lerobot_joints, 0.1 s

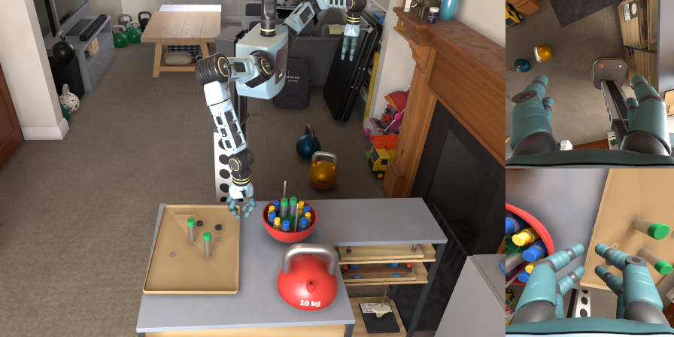R joints 34 120 -100 109 -74 26 -56, 126 -567 160, 0 1 -100, -85 -53 -1, 14, tips 19 -15 131, 19 15 131, -19 15 131, -19 -15 131. L joints 150 67 -125 119 120 -99 138, 366 272 505, 0 0 -100, 0 -100 0, 112, tips 19 66 131, 19 -66 131, -19 -66 131, -19 66 131. Torso joints 771. Base. Camera 504 -1710 1158, -24 80 -56, 96 30 2
{"right_j1.pos": 34.4, "right_j2.pos": 119.8, "right_j3.pos": -99.9, "right_j4.pos": 109.4, "right_j5.pos": -73.6, "right_j6.pos": 26.5, "right_j7.pos": -55.7, "right_grip.pos": 13, "right_thumb_x.pos": 18.7, "right_thumb_y.pos": -15.5, "right_thumb_z.pos": 131.3, "right_index_x.pos": 18.6, "right_index_y.pos": 14.8, "right_index_z.pos": 131.1, "right_middle_x.pos": -18.6, "right_middle_y.pos": 15.4, "right_middle_z.pos": 131.0, "right_ring_x.pos": -18.6, "right_ring_y.pos": -15.2, "right_ring_z.pos": 131.0, "left_j1.pos": 150.4, "left_j2.pos": 66.6, "left_j3.pos": -124.6, "left_j4.pos": 119.5, "left_j5.pos": 119.6, "left_j6.pos": -99.0, "left_j7.pos": 138.2, "left_grip.pos": 100, "left_thumb_x.pos": 18.6, "left_thumb_y.pos": 66.1, "left_thumb_z.pos": 131.0, "left_index_x.pos": 18.6, "left_index_y.pos": -66.1, "left_index_z.pos": 131.0, "left_middle_x.pos": -18.6, "left_middle_y.pos": -66.1, "left_middle_z.pos": 131.0, "left_ring_x.pos": -18.6, "left_ring_y.pos": 66.1, "left_ring_z.pos": 131.0, "t1.pos": 771.2, "forward.pos": 0.0, "left.pos": 0.0, "turn_left.pos": 0.0}

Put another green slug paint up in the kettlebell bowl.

{"right_j1.pos": 45.5, "right_j2.pos": 119.1, "right_j3.pos": -113.8, "right_j4.pos": 96.8, "right_j5.pos": -59.5, "right_j6.pos": 27.9, "right_j7.pos": -78.5, "right_grip.pos": 13, "right_thumb_x.pos": 18.7, "right_thumb_y.pos": -15.7, "right_thumb_z.pos": 131.3, "right_index_x.pos": 18.6, "right_index_y.pos": 15.3, "right_index_z.pos": 131.3, "right_middle_x.pos": -18.6, "right_middle_y.pos": 15.5, "right_middle_z.pos": 131.6, "right_ring_x.pos": -18.6, "right_ring_y.pos": -15.1, "right_ring_z.pos": 131.7, "left_j1.pos": 150.4, "left_j2.pos": 66.5, "left_j3.pos": -124.6, "left_j4.pos": 119.5, "left_j5.pos": 119.6, "left_j6.pos": -99.0, "left_j7.pos": 138.3, "left_grip.pos": 100, "left_thumb_x.pos": 18.6, "left_thumb_y.pos": 66.1, "left_thumb_z.pos": 131.0, "left_index_x.pos": 18.6, "left_index_y.pos": -66.1, "left_index_z.pos": 131.0, "left_middle_x.pos": -18.6, "left_middle_y.pos": -66.1, "left_middle_z.pos": 131.0, "left_ring_x.pos": -18.6, "left_ring_y.pos": 66.1, "left_ring_z.pos": 131.0, "t1.pos": 771.1, "forward.pos": 0.1, "left.pos": 0.1, "turn_left.pos": 0.0}
